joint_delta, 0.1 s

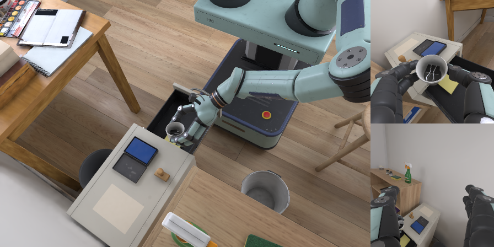R joints 30 -7 -4 133 76 69 -78, 544 -319 616, 86 51 -7, 51 -85 13, 152, tips 0 -92 177, 15 90 178, -15 90 178. L joints 15 71 31 123 18 -63 31, 624 -69 172, 71 -50 -51, -67 -71 -23, 52, tips 0 38 176, 15 -37 178, -15 -37 178. Torso joints 387. Camera 917 263 1060, -34 -32 -89, -53 84 -10

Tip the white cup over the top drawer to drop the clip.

L463568480502488378483485t500490498i500508498m500508498
